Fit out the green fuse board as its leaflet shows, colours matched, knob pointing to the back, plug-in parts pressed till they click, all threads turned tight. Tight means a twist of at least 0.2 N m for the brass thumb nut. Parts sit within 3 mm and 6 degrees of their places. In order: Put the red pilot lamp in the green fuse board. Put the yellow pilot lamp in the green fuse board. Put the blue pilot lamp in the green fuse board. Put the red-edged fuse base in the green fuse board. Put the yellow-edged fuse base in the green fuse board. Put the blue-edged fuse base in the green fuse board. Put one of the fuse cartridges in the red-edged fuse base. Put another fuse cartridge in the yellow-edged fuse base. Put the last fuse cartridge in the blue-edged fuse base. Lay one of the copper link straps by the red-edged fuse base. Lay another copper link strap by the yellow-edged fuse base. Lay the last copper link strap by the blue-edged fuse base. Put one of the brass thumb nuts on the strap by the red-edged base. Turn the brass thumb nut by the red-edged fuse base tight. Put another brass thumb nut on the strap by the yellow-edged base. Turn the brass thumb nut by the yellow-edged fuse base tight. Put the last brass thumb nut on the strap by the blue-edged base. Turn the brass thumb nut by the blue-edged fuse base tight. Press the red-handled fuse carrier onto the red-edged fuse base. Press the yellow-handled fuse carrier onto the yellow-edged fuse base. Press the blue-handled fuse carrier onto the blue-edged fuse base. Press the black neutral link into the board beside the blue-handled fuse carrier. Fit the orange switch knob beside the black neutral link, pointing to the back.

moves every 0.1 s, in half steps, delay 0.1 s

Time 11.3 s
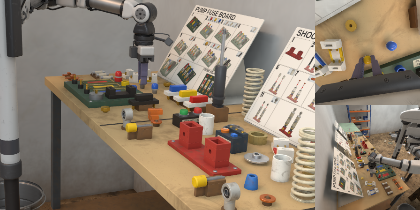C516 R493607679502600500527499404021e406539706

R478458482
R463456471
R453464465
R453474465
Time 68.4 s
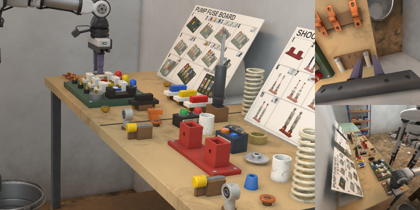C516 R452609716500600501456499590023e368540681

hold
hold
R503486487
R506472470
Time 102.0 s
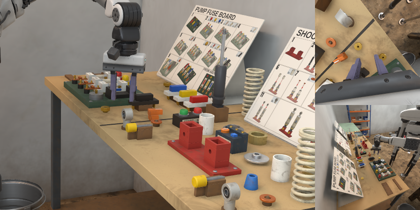C516 R482601597499600500400499502039e427522666

R517514474500486498500
R508512490
R502508498
R500504500
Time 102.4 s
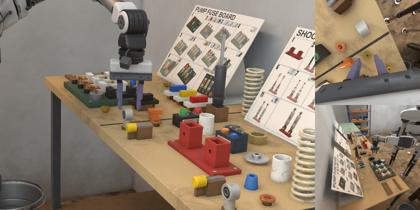C516 R486604590500600500401500489039e435522661

hold
hold
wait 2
R499512496
R499522494
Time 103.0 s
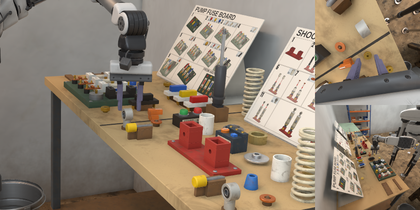C516 R486605590500600500401500489039e435522661

R499524496498500500500
R500518500498500500461
R500512500
R500508500
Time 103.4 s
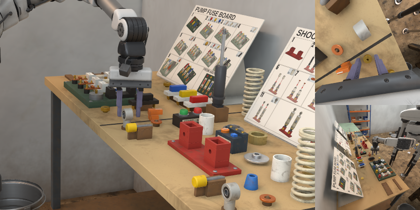C516 R486609589500600499401500490039e436525661

hold
hold
hold
hold
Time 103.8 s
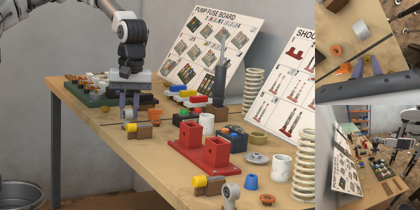C516 R486610589500600499401500490022e436525661

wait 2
R493486514500496500500
R482474529500490500500
R471464545500484500500e445480529
R462460562500480500500e426478535
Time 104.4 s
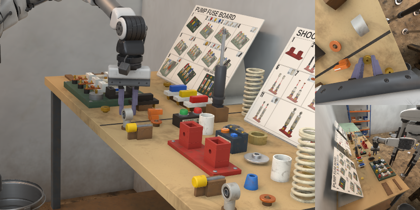C516 R484607594500600499401500484022e429522665

R452460578500474502500e406502549
R444462590500470502500e389512553
R440468597500468500500e376500542
R438474600502468500500e371490528
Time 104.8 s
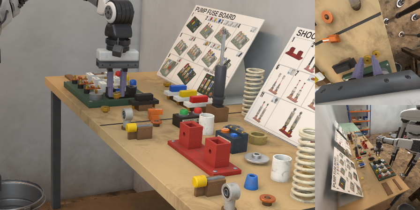C516 R473598611500600499406500465022e405522675

R437480602502466502500e369490519
R437484604500464502500e371494508
R437488604500464500500e373498499
R437492602500464500500e379502490
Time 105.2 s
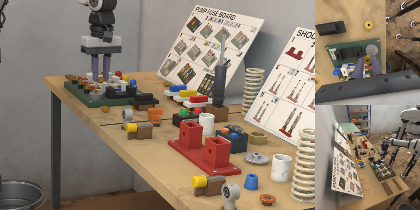C516 R461594630500600500417500445022e384521677

R437496602500466500500e389504481
R440498597500468502500e402508481
R446502588500470502500
R455506573502474500500
